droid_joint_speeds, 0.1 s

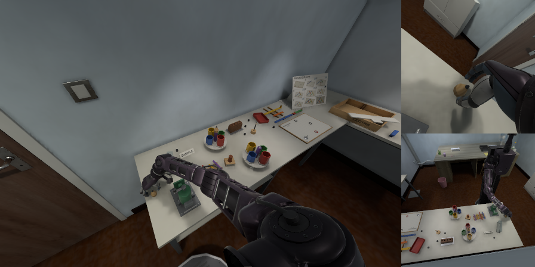R joints 43 11 -50 54 73 -63 -68, 511 10 35, 0 0 -100, 4 100 0, 45, tips 13 11 104, 20 68 105, 5 68 105, -8 34 56, -17 33 50. Torso joints 761. Base. Head -31 42. Camera 123 -44 709, 64 -38 -67, -51 -86 0

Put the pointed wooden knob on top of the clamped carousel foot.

[-0.01, -0.14, 0.03, -0.37, 0.04, 0.12, -0.27, 0.44, 0.000, 0.000, 0.000, 0.000, 0.000, 0.000, 0.000, 0.000, 0.000, 0.000, 0.000, 0.000, 0.000, 0.000, 0.000, 0.000, 0.000, 0.000, 0.00, 0.00, 0.00]
